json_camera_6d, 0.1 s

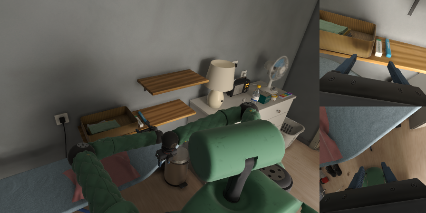R 25 327 1188, -13 75 65, 86 -23 45, 49. L -117 159 1471, -49 -16 86, 86 -23 45, 90. Base. Camera 975, 4 -85 -53
{"right": {"position": [0.025, 0.327, 1.188], "rotation": [-0.486, -0.619, 0.617, 0.864, -0.234, 0.446], "gripper": 0.049}, "left": {"position": [-0.117, 0.159, 1.471], "rotation": [-0.131, -0.960, -0.248, 0.862, -0.233, 0.449], "gripper": 0.090}, "base": [0.000, 0.000, 0.000]}

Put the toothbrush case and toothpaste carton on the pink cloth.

{"right": {"position": [0.025, 0.327, 1.188], "rotation": [-0.486, -0.619, 0.617, 0.864, -0.233, 0.446], "gripper": 0.049}, "left": {"position": [-0.105, 0.154, 1.495], "rotation": [-0.116, -0.953, -0.279, 0.862, -0.236, 0.448], "gripper": 0.090}, "base": [0.000, 0.000, 0.000]}
